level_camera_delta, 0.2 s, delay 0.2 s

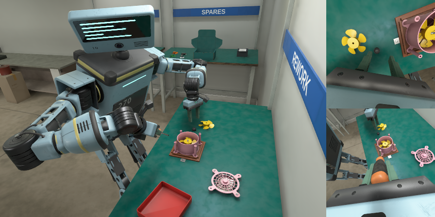R -66 494 702, 37 67 64, 86 0 -51, 30. L 138 655 1044, 5 100 -8, -80 -1 -60, 48. Base. Camera 751, -3 49 87, 100 6 0

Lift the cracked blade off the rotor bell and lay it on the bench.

R500500500500500500470 L474475416487510491503 B500500500
